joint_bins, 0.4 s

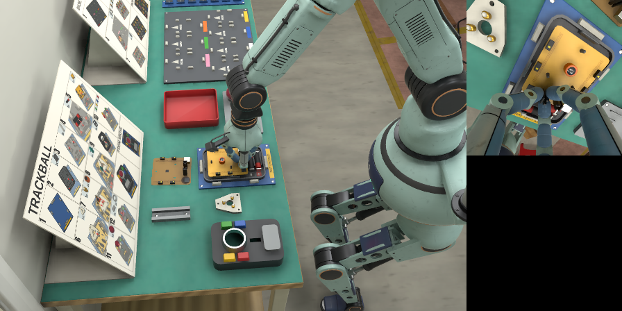R joints -10 18 118 -8 32 99, 394 65 42, 2 -4 -100, 13 -99 4, 7, tips 0 -10 146, 10 6 146, -11 7 147. Torso joints 189. Base. Camera 385 809 972, 3 -63 -78, -100 -5 1

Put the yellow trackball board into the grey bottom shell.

128 129 128 128 127 128 29 128 120 130 137 133 131 119 133 131 128 128 128 128
